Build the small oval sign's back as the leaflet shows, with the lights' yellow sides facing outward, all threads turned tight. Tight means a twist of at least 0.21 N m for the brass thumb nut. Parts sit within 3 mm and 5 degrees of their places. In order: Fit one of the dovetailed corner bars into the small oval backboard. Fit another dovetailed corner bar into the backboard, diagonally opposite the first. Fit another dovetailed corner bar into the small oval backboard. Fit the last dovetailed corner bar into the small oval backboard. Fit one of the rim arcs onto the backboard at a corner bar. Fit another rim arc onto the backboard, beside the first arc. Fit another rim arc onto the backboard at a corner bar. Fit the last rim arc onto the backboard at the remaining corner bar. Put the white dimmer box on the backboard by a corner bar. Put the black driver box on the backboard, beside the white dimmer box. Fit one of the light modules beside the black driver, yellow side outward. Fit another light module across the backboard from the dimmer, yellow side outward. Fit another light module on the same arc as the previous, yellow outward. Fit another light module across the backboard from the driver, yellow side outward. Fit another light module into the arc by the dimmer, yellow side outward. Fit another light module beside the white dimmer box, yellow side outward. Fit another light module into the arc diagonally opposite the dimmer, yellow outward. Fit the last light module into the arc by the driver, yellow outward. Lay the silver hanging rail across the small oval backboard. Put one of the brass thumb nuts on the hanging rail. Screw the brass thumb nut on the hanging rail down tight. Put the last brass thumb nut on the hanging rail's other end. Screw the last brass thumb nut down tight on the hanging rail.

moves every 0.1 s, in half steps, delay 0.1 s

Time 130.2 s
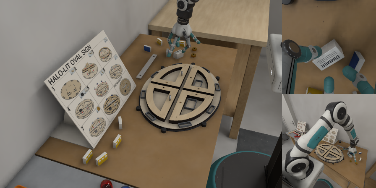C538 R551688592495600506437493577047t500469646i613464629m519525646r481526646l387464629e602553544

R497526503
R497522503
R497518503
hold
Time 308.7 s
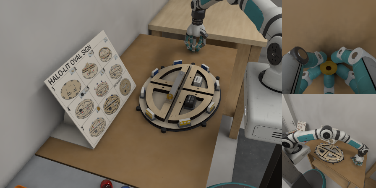C538 R575696610500600500418500557022t500481646i518494646m511515646r489516647l481494646e594588521

Ri490504495
Rr508490494
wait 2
R501476496500492500500
R501452493500482500500
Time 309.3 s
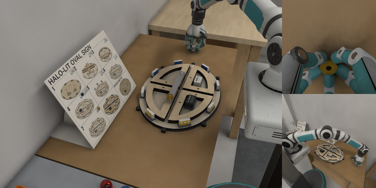C538 R575695610500600500416500555022t500481646i518494646m511515646r489516647l482494646e594587520

R494426479502464501500t500508496i489505494m494492495r508488493
R486420458499446502500t500508497i490504495m495492496r508489494l510503495
R477430435500430500500
R471452414500420500500t500509496i488505493m493491494r510487492l513503494
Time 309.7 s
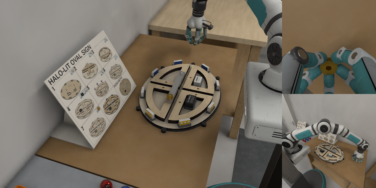C538 R572680602500600500402499520022t500481646i518494646m511515646r489516647l482494646e594570514

R468474406500414500500t500510495i486506492m492489493r511486491l514504493
R468488406497412500500t500511494r511485490l514504492
R469496407497410500500
R470496410500410500500
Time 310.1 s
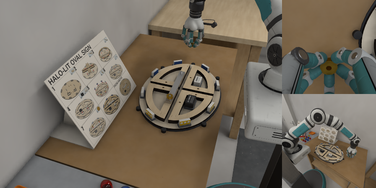C538 R565677582499600500410499456021t500482646i518494646m511515646r489516647l482495646e591555504

R470498410500410500500l514503493
R469498407500410500500
R468498406499410502500
R466496405499412502500
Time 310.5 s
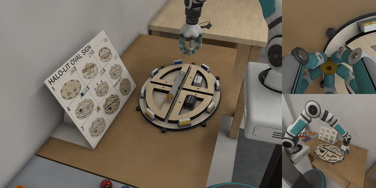C538 R558677562499600500457499410021t500482646i518494646m511515646r489516647l482495646e588545494

R466498405500416500500
R469500404500424500500
R471502411499438502500
R476506424499452502500
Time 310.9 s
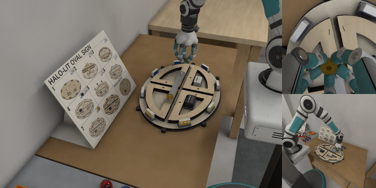C538 R550678543500600500512500401021t500482646i518494646m511515646r489516647l482495646e585539484

R482514445499468502500
R487516463500480500500
R496512480t500509495i488506493m493491494r510487491l512502494
R501502493499498502500t500508496i491505495m495493496r509488492l509502495
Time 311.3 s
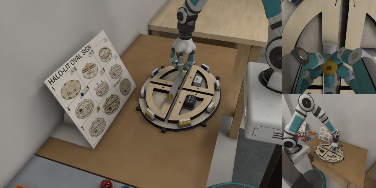C538 R547681534500600500529500404021t500482646i518494646m511515646r489516647l482495646e582538482

hold
R503498500
Rl509502496
hold
hold
